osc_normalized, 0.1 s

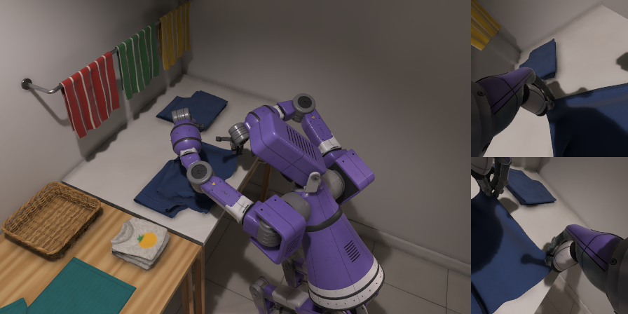R 532 -50 907, -1 0 -100, 71 -71 0, 0, tips 17 47 121, 23 59 125, 3 56 123, -13 54 122. L 727 42 906, -1 0 -100, -69 73 1, 0, tips 15 -45 122, 21 -58 125, 4 -56 124, -13 -54 122. Base. Camera -331 805 2032, 51 -51 -69, -67 -74 5

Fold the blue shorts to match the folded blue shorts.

[-0.005, 0.004, 0.007, 0.000, 0.000, 0.000, 1.00, 0.000, 0.000, 0.000, 0.000, 0.000, 0.000, 0.000, 0.000, 0.000, 0.000, 0.000, 0.000, -0.004, 0.005, 0.014, 0.000, 0.000, 0.000, 0.99, 0.000, 0.000, 0.000, 0.000, 0.000, 0.000, 0.000, 0.000, 0.000, 0.000, 0.000, 0.000, 0.000, 0.000, 0.000]
